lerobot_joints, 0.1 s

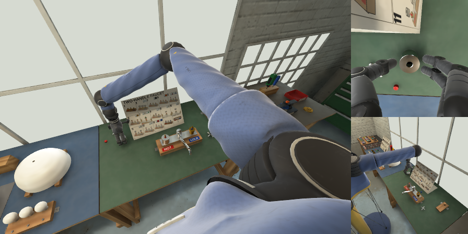R joints 90 18 -119 84 -61 2 -11, 814 -61 44, 0 0 -100, -98 22 0, 60, tips 0 -42 168, 15 40 169, -15 40 169. Torso joints 872. Base. Camera 126 -51 840, 58 -40 -71, -57 -82 0
{"j1.pos": 90.0, "j2.pos": 18.4, "j3.pos": -118.8, "j4.pos": 84.4, "j5.pos": -61.2, "j6.pos": 2.5, "j7.pos": -10.7, "grip.pos": 39, "thumb_x.pos": 0.0, "thumb_y.pos": -41.8, "thumb_z.pos": 167.8, "index_x.pos": 15.2, "index_y.pos": 40.3, "index_z.pos": 169.2, "middle_x.pos": -15.2, "middle_y.pos": 40.4, "middle_z.pos": 169.2, "t1.pos": 872.1, "forward.pos": 0.0, "left.pos": 0.0, "turn_left.pos": 0.0}

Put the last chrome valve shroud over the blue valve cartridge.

{"j1.pos": 88.0, "j2.pos": 17.9, "j3.pos": -119.1, "j4.pos": 82.7, "j5.pos": -60.2, "j6.pos": 1.5, "j7.pos": -11.7, "grip.pos": 39, "thumb_x.pos": 0.0, "thumb_y.pos": -42.2, "thumb_z.pos": 167.9, "index_x.pos": 15.2, "index_y.pos": 40.2, "index_z.pos": 169.3, "middle_x.pos": -15.2, "middle_y.pos": 40.3, "middle_z.pos": 169.3, "t1.pos": 880.3, "forward.pos": 0.0, "left.pos": 0.0, "turn_left.pos": 0.0}
